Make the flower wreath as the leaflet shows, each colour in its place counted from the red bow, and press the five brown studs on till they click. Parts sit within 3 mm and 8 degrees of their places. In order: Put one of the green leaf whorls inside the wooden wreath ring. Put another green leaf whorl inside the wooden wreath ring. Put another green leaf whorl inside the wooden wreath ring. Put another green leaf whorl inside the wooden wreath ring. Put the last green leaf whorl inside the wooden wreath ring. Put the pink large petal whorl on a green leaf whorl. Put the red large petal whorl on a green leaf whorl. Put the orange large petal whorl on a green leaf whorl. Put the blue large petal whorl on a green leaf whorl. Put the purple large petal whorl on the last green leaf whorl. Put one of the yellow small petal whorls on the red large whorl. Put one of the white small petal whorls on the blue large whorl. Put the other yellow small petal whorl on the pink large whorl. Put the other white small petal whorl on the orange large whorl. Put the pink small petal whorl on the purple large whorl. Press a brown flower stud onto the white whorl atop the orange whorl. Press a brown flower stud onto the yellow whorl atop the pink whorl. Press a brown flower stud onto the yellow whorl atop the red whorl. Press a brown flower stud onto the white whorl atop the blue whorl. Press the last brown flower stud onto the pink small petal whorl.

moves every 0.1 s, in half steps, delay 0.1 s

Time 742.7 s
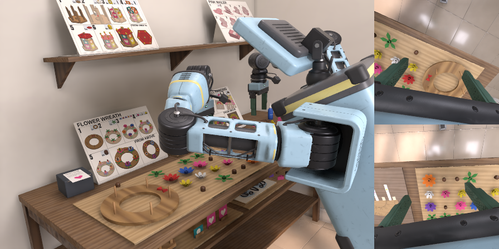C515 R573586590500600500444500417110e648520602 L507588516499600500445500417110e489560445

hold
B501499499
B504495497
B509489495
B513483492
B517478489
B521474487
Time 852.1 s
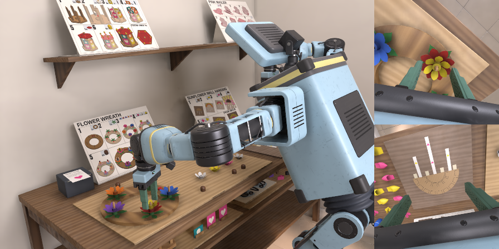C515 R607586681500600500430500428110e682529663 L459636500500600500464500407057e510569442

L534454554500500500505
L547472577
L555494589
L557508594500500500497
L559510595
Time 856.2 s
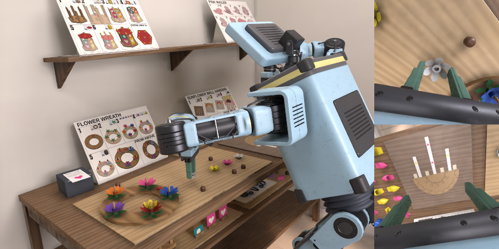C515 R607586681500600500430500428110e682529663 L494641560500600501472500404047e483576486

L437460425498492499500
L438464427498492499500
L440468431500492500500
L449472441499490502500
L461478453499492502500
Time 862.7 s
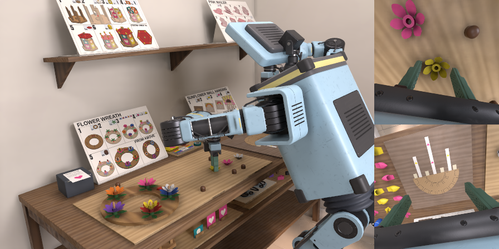C515 R607586681500600500430500428110e682529663 L523648591500600500509500400059e483584524

L500502500
L500500500499500502476
hold
hold
hold
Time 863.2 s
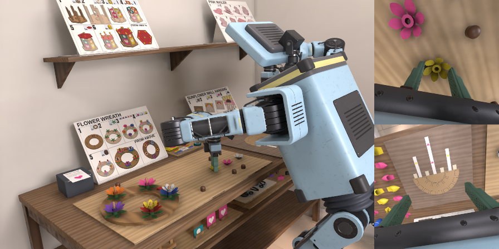C515 R607586681500600500430500428110e682529663 L523648591500600500509500400047e483584524

hold
hold
L490498493
L474492484
L451486472
L431480462501502498500e487474434
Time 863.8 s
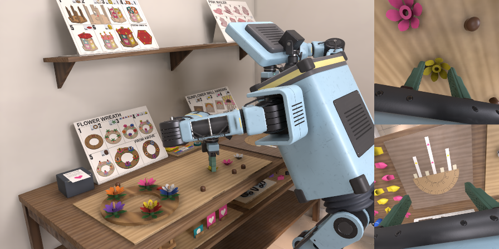C515 R607586681500600500430500428110e682529663 L517647587499600500509500400047e482582519

L420476453
L415474450500502500500
L413476450
L410474451
L411474449
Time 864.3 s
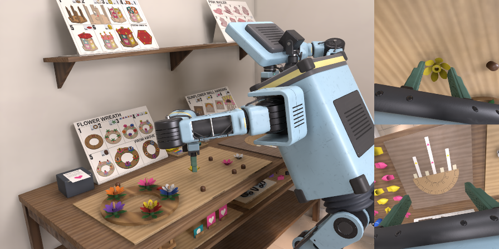C515 R607586681500600500430500428110e682529663 L494640575500600500507500400047e481576498

L413474450499502502500
L413476450
L413476450e509482454
L413474450500502500500e509480458
L413476450
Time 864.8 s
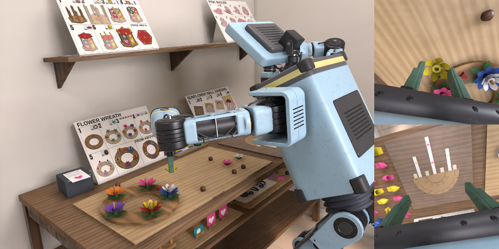C515 R607586681500600500430500428110e682529663 L473634562500600500506500400047e483573487

L415480450
L418482454
L430486459
L444488467499502502500
L463492480
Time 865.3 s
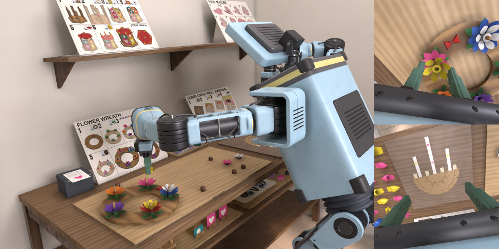C515 R607586681500600500430500428110e682529663 L451629550500600500505500400047e484571480

L477496488
L490500493500500500500
hold
hold
hold
L504502506
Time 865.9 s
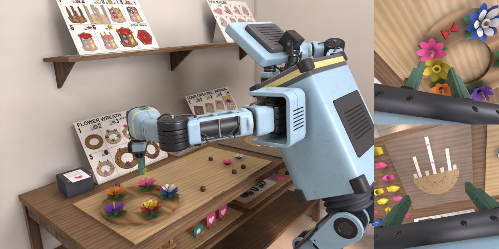C515 R607586681500600500430500428110e682529663 L448628548500600500504500400047e485571479

L508504512
L511508516
L511510516
L508512512
L505514509
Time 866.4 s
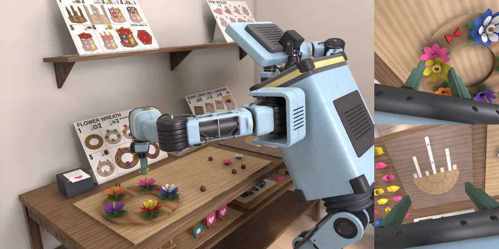C515 R607586681500600500430500428110e682529663 L450631551500600500504500400047e484572481

L502512505
L501510503
L500512500
L500516500
L500522500
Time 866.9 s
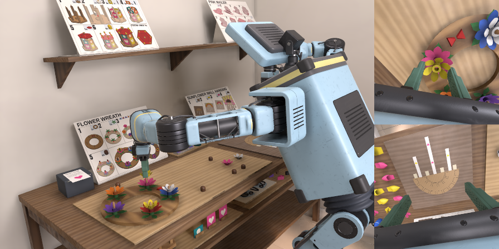C515 R607586681500600500430500428110e682529663 L450634552500600500504500400047e484573482

L500526500
L500524500
L500516500
hold
L500502500
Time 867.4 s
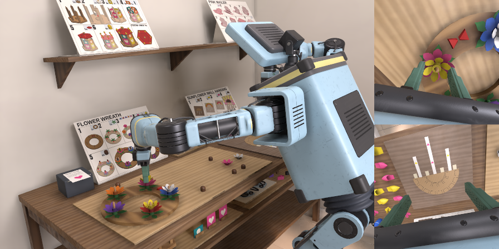C515 R607586681500600500430500428110e682529663 L450639552500600500504500400047e484575482

hold
hold
L500500500500500500514
L500500500500500500510
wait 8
L500486500
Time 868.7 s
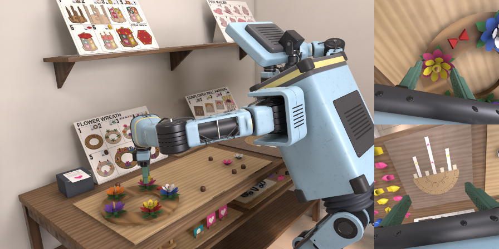C515 R607586681500600500430500428110e682529663 L450639552500600500504500400057e484575482

L504470502
L520456515500502500500e499480502
L540452528500506500505
L563468547500508500500
L580492556500508500497
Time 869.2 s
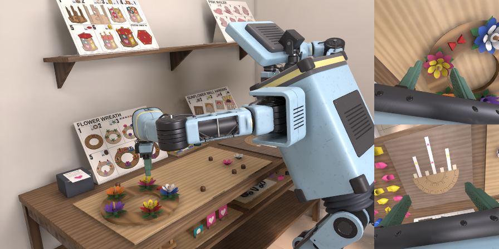C515 R607586681500600500430500428110e682529663 L456630556499600500502500400062e483571484

L587506561500508500500
L588512559498510499500
L588514559501510498500e490502548
L585512560501510498500e491498557
L585512560500508500500
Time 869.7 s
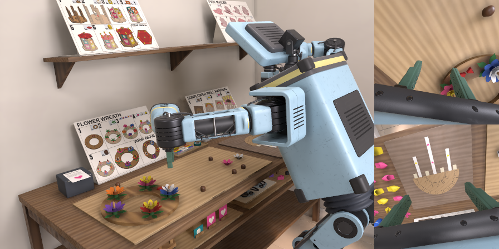C515 R607586681500600500430500428110e682529663 L480632572500600500493500400059e481572496

L587512561500508500500
L588514559501510498500
L588512559501510498500
L586512559500510500500
L585512560500510500500e511506585
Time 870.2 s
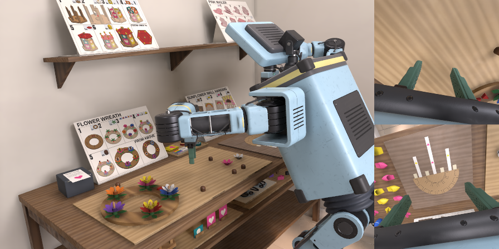C515 R607586681500600500430500428110e682529663 L503635588500600500485500401059e481575516

L587514561500508500500e517506588
L587512561500508500500e523510588
L586514559501510498500e528512586
L586512559501510498500
L586512559500508500500
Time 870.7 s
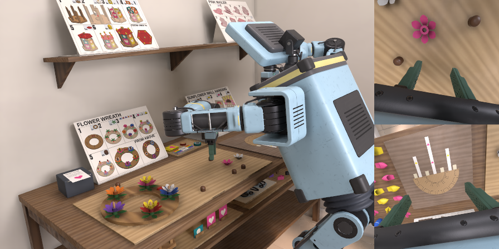C515 R607586681500600500430500428110e682529663 L524638602500600499477499403059e485577535

L588512559502508501500
L584514558502510501500
L579514554500510500500
L567512546501510498500
L553510538503508499500
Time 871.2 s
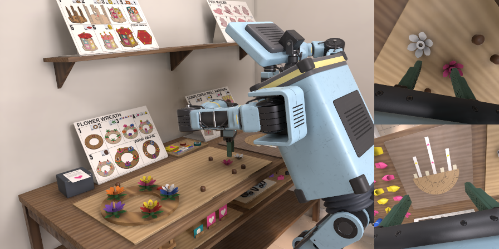C515 R607586681500600500430500428110e682529663 L549642619500600499468499405059e501581561

L535508526502506501500
L522506514500504500500
L510502507
hold
L500500500
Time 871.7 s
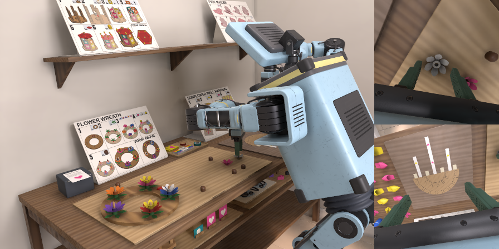C515 R607586681500600500430500428110e682529663 L556644624500600500464500407059e505582565

hold
hold
L500504500500502500500
L501510498
L501518498
L500520500
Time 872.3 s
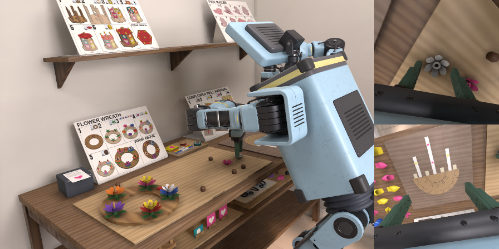C515 R607586681500600500430500428110e682529663 L556646624500600500464500407059e505583565

L500518500
L500512500
hold
hold
L500500500500500500476
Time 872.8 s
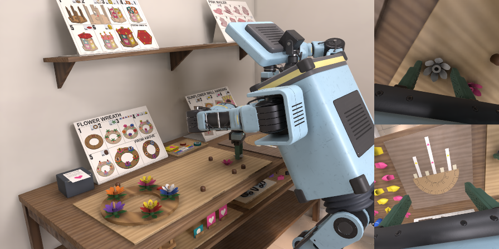C515 R607586681500600500430500428110e682529663 L556648624500600500464500407059e506585565

hold
hold
hold
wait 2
L492488494500498500500
L481474488500494500500
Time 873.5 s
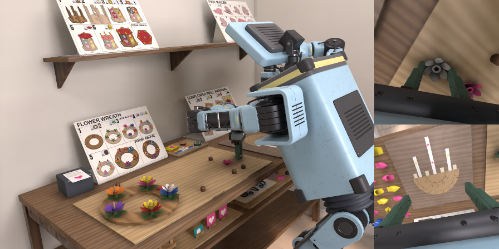C515 R607586681500600500430500428110e682529663 L556648624500600500464500407047e505584565

L459460474500492500500
L438454458500490500500
L423460447500488500500
L412474441500488500500
L409484439498488499500
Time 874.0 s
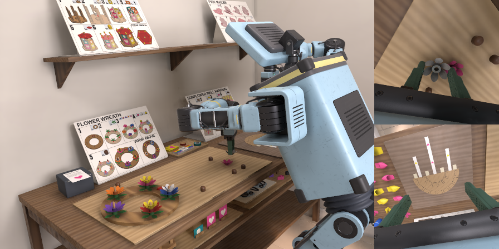C515 R607586681500600500430500428110e682529663 L541638614500600501472500404047e492579549

L409488439498490499500e455484413
L409490439500490500500e459480408
L407490438500488500500e466486407
L408490436498488499500
L407488438499490502500
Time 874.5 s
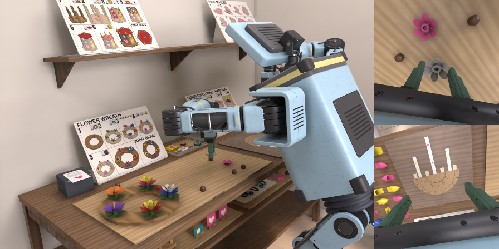C515 R607586681500600499430500428110e682529663 L516635597500600500482500402047e482575524

L407490438499490502500
L409490437500488500500
L409490437500488500500
L407490438500488500500
L407490438499488502500e504486434
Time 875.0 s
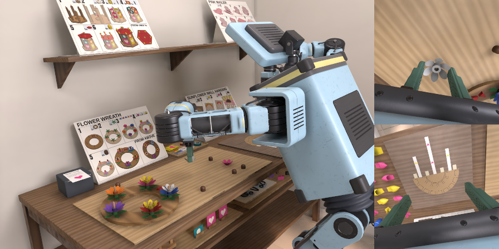C515 R607586681500600500430500428110e682529663 L491632580500600501492501400047e480574501

L409490439497490501500
L409488439500490500500
L409492437500488500500
L408492436500488500500
L408494436499490502500
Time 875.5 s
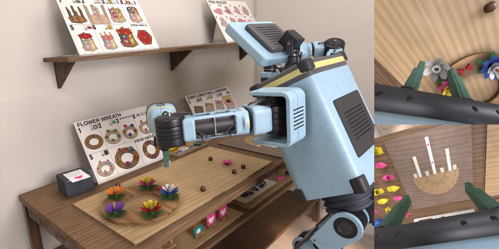C515 R607586681500600500430500428110e682529663 L466630564500600500503500400047e482572487

L409496437499490502500
L409496437499488502500
L407498438500488500500e501492492
L407500438500488500500
L410498440499490502500
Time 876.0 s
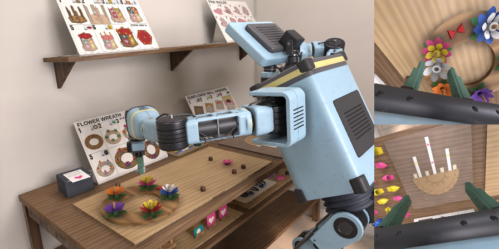C515 R607586681500600500430500428110e682529663 L441629547501600500513500401047e484571482

L414498441499490502500
L426500449499488502500
L441500460499488502500
L459500474499492502500
L476500485
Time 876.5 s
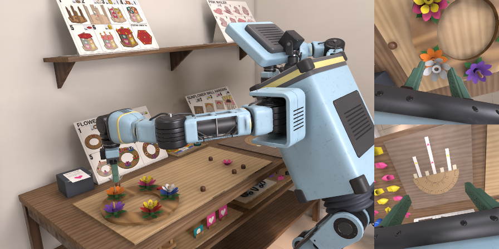C515 R607586681500600500430500428110e682529663 L421628534500600500523500403047e482571487

L490500493500498500500
hold
hold
hold
L502502505
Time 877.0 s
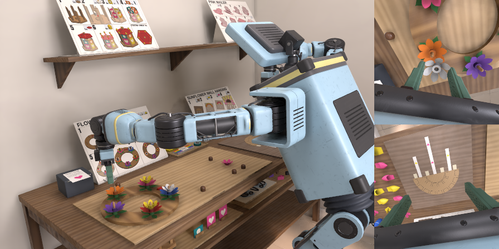C515 R607586681500600500430500428110e682529663 L419628533500600500525500403047e482571487

L505504513
L507508518
L508510517
L508512512
L505514509
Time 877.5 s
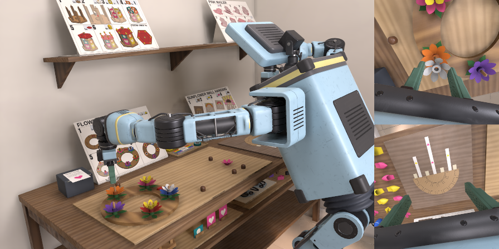C515 R607586681500600500430500428110e682529663 L421630536500600500525500403047e482572488

L502512505
L501510503
L500512500
L500516500
L500522500
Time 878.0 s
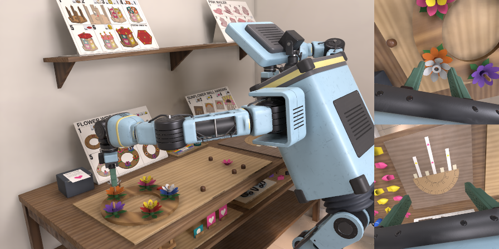C515 R607586681500600500430500428110e682529663 L421634537500600500525500403047e482574489

L500526500
L500522500
L500516500
hold
hold
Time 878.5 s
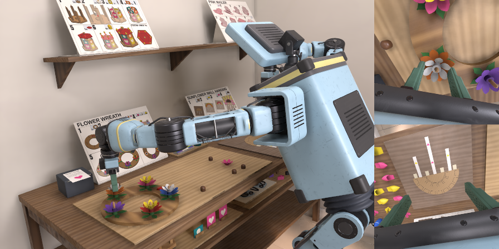C515 R607586681500600500430500428110e682529663 L421639537500600500525500403047e482575489

hold
L500500500499500502514
L500500500499500502510
hold
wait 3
L500484500
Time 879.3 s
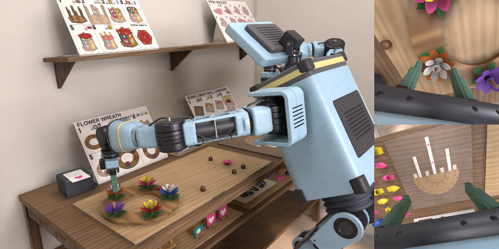C515 R607586681500600500430500428110e682529663 L421639537499600500525500403057e482575489

L505468504
L527456518
L553456534501502498505
L576472546501504498500e506484476
L590494554500506500500e503490484
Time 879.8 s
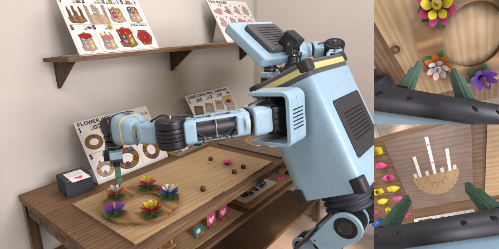C515 R607586681500600500430500428110e682529663 L429630542500600500524501403062e483572485

L595508558500506500497e501498492
L597512559499506497500
L595510558501506498500
L595512558501506498500
L597512559501506498500
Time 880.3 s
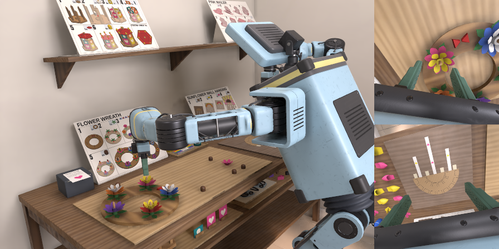C515 R607586681500600500430500428110e682529663 L452632555499600500519500402059e483572484

L597512559500506500500
L595512558500506500500e492502540
L595514558501506498500e491500551
L595514558501506498500
L595514558501506498500
